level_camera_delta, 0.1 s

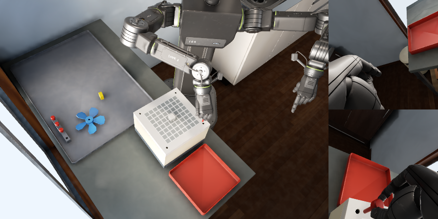R 203 915 539, 0 100 1, 20 1 -98, 4, tips 13 28 104, 13 51 105, 6 38 53, -9 36 47, -18 35 43. L 548 849 582, 0 100 0, 31 0 95, 61, tips 13 11 103, 13 -89 104, 5 -36 63, -8 -33 56, -18 -33 50. Base. Camera 1138, 4 85 52, 100 -5 0

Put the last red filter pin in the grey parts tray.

R450485500500510500496t502519492i503481492r500500500l501499501 L500500500500500500501t500500500i500500500m500500500r500500500l500500501 B500500500
